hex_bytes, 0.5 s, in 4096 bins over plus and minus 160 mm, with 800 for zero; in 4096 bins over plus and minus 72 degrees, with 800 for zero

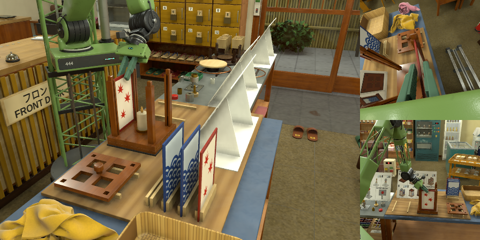R -196 336 1017, -27 67 -69, -93 0 37, 16. Base. Camera 566, 0 43 90, 100 -1 0

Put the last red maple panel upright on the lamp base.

A0D7466CB800800800CEC800800800
